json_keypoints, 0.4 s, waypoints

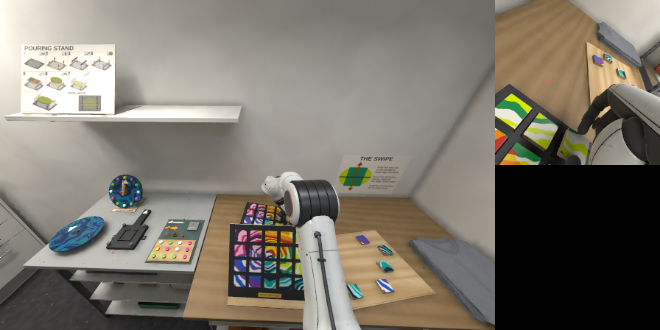R 661 -62 45, -1 6 -100, -19 -98 -6, 23, tips 24 37 155, 25 97 157, 9 64 89, -15 61 80, -31 59 72. Base. Camera 33 159 792, 87 2 -50, 3 -100 0
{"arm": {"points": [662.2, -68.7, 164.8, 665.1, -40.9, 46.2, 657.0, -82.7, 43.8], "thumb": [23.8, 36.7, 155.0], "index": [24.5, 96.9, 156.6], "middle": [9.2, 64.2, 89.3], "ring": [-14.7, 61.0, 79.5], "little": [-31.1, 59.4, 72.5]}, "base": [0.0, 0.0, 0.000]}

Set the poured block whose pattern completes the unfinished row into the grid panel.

{"arm": {"points": [662.2, -68.3, 162.4, 663.1, -46.6, 43.6, 658.0, -72.8, 41.8], "thumb": [24.7, 46.4, 151.8], "index": [25.3, 88.4, 153.4], "middle": [9.2, 63.6, 89.6], "ring": [-15.0, 61.5, 79.1], "little": [-30.0, 58.4, 73.1]}, "base": [0.3, -0.5, 0.001]}
